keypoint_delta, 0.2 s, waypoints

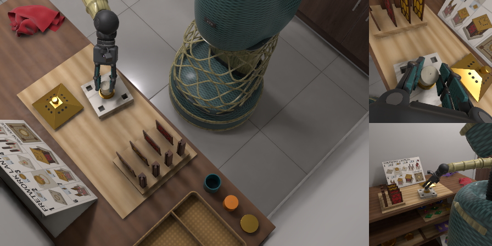R -213 1409 725, -5 72 -69, -100 0 8, 38. Camera 1506, 5 92 38, 100 -6 0

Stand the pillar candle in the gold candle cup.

R501500501515500497483501501
